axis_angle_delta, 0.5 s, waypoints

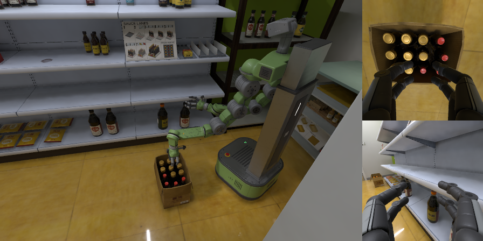R 571 231 615, 91 41 0, 41 -91 0, 64, tips 18 -40 147, 18 40 147, -18 40 146, -18 -40 146. L 271 612 387, 0 0 -100, -92 38 0, 38, tips 19 27 146, 18 -27 147, -18 -27 147, -18 27 147. Base. Camera -497 1189 1489, 61 -51 -60, -62 -78 3

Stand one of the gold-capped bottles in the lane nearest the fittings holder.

right position: 0.1 0.0 -6.1; thumb: 0.0 0.0 0.0; index: 0.0 0.0 0.0; middle: 0.0 0.0 0.0; ring: 0.0 0.0 0.0
left position: -0.1 0.0 -7.4; rotation: -0.03 0.03 -1.00 2.0; index: 0.0 0.0 0.0; middle: 0.0 0.0 0.0; ring: 0.0 0.0 0.0
base: 0.0 0.0 0.0
